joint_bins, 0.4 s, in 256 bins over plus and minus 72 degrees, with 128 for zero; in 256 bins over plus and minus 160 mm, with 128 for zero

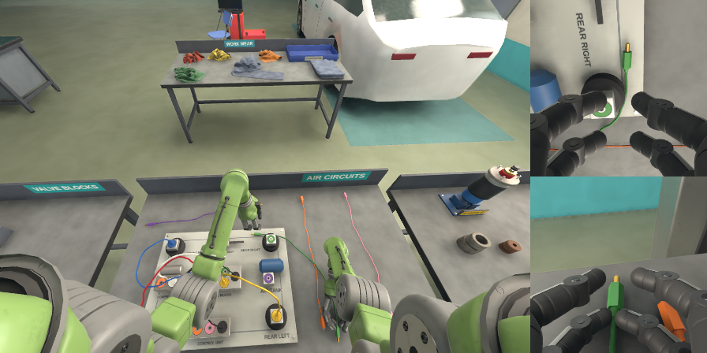R joints 13 -13 50 10 52 -150 -36, 136 -253 31, -92 5 -39, 5 100 0, 19, tips 19 -17 147, 18 18 147, -18 4 144, -18 -13 147. L joints -14 -10 40 84 68 -143 -106, 448 54 186, 0 -20 -98, 100 -1 0, 19, tips 18 17 147, 18 -17 147, -18 -18 146, -18 18 147. Torso joints 833. Base. Camera 109 2 894, 63 2 -78, 3 -100 0

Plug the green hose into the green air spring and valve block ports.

128 123 138 125 130 125 130 38 128 128 128 128 128 128 128 129 128 128 128 128 128 128 128 128 128 128 128 38 128 128 128 128 128 128 128 128 128 128 128 128 128 128 128 128
